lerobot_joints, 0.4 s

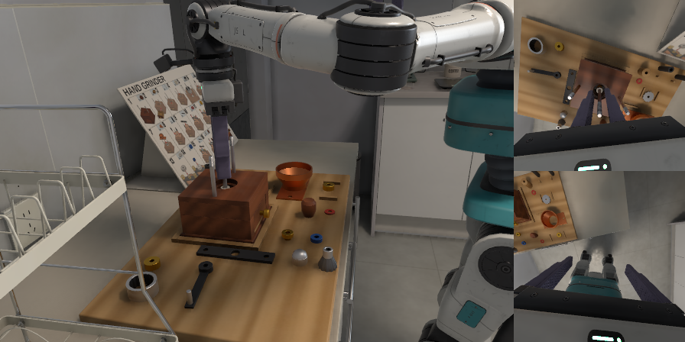R joints 128 13 -84 99 -51 97 -90, 305 7 347, 0 0 -100, 0 -100 0, 128. L joints 82 77 -74 93 88 -97 -119, 429 483 141, 0 0 -100, 72 -70 0, 27. Torso joints 393. Base. Camera -36 998 415, 56 -74 -38, -81 -58 -5
{"right_j1.pos": 127.7, "right_j2.pos": 12.7, "right_j3.pos": -84.2, "right_j4.pos": 98.7, "right_j5.pos": -51.2, "right_j6.pos": 96.9, "right_j7.pos": -89.5, "right_grip.pos": 100, "left_j1.pos": 81.7, "left_j2.pos": 77.4, "left_j3.pos": -74.5, "left_j4.pos": 92.7, "left_j5.pos": 88.3, "left_j6.pos": -97.4, "left_j7.pos": -119.3, "left_grip.pos": 21, "t1.pos": 393.4, "forward.pos": 0.0, "left.pos": 0.0, "turn_left.pos": 0.0}

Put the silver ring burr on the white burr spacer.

{"right_j1.pos": 127.5, "right_j2.pos": 12.7, "right_j3.pos": -84.3, "right_j4.pos": 98.9, "right_j5.pos": -51.3, "right_j6.pos": 96.8, "right_j7.pos": -89.5, "right_grip.pos": 100, "left_j1.pos": 89.5, "left_j2.pos": 74.9, "left_j3.pos": -70.8, "left_j4.pos": 89.6, "left_j5.pos": 89.5, "left_j6.pos": -108.7, "left_j7.pos": -119.7, "left_grip.pos": 21, "t1.pos": 394.9, "forward.pos": -0.1, "left.pos": 0.0, "turn_left.pos": 0.0}
